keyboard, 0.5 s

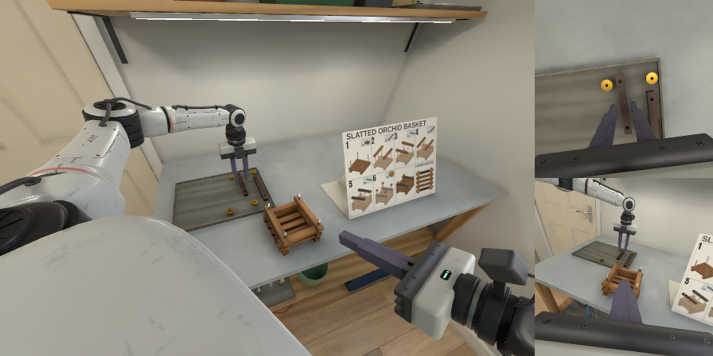R 167 339 204, -51 42 75, 82 0 57, 0. L -109 473 564, 0 100 0, 94 0 33, 30. Base. Head 43 40. Camera 520, 0 64 77, 100 0 0

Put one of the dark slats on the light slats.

L> f13
